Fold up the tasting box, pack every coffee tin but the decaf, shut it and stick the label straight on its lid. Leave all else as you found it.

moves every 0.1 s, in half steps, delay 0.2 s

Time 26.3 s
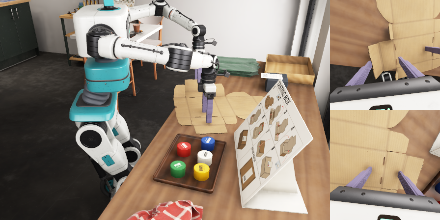C528 R547672551501600495505495400099e512581493 L544655624501598478503478402101e491568687

L503514443467500500500e497534508
L501532472479500500500e495530507
L500546503494500503500
L501546513511500501500
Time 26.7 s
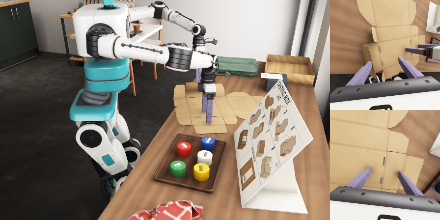C528 R547672551501600495505495400099e512581493 L545653612502590457502457410100e490572689

L501554518527500500500
L499558517534500502500
L502554514535500503500
L501548507532500503500
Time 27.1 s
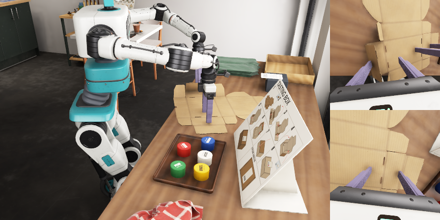C528 R547672551501600495505495400099e512581493 L544665616501596472503472404100e494574684

L503536500525500501500
L501508499
L503478497500500500500e499482501
L502456490490500498500e489476518
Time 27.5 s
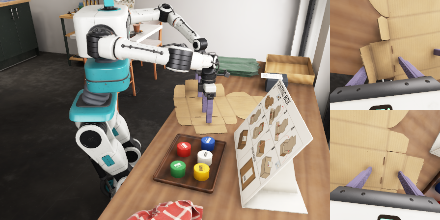C528 R547672551500600495505495400099e512581493 L544672617500600490503490401100e499573675

L502444482483500499500e485476525
L503438468476500500500
L502440455473500500500
L504450442473502500500
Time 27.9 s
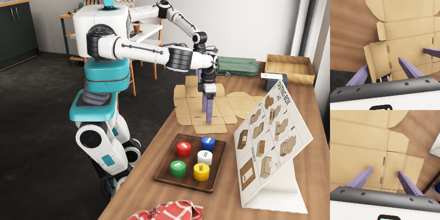C528 R547672551500600495505495400099e512581493 L545660614501598480504480402101e496568679

L503466432476502500500
L502486425476502500500
L502506425476502500500
L502532439482500501500e511530485
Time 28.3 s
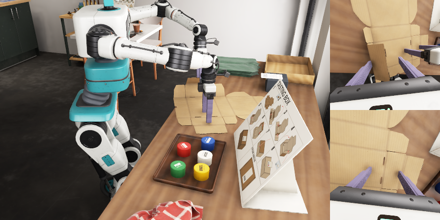C528 R547672551501600495505495400099e512581493 L545650603502594466503466406100e496568681

L502548463489500502500
L499528511503500503500
L502492552517500501500
L499498576534500502500
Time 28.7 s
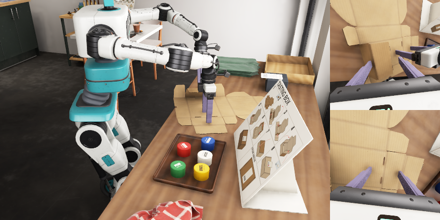C528 R547672551500600495505495400099e512581493 L545654594501591459503459409100e498572677

L499522579545500502500e511460474
L501546561547500501500
R499520499 L502558541544500501500
R496504504 L502562523537500502500
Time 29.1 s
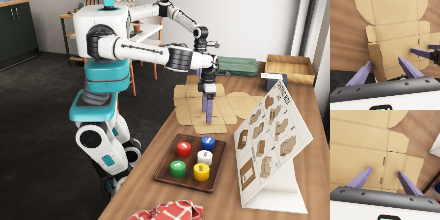C528 R547672551500600495505495400099e512581493 L545656608501599483503483401100e498566676

R494486505492504500500 L502556509527500500500
R506466497494504500500 L501544501516500499500
R529454487501502499500 L500532500
R559466482508500500500 L499528499
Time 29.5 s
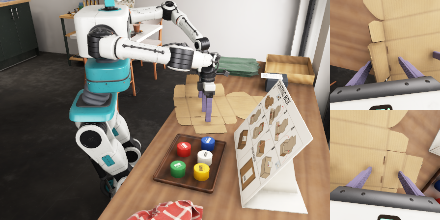C528 R547670552500600493503493400100e512581494 L545668613500600508503508400100e504568663

R587484483511500501500 L500526497e503510492
R590494489513500502500 L499524499
R580500493511500501500
R557510494507500499500 L499522499
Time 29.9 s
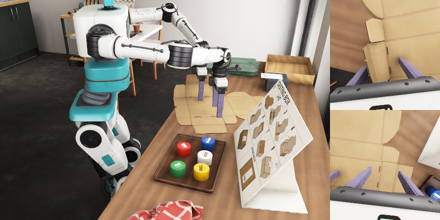C528 R561663549500600499503499400100e513579494 L545672613500600508503508400099e505570661

R536516497504500499500
R518514499
R508506500501500499500
hold
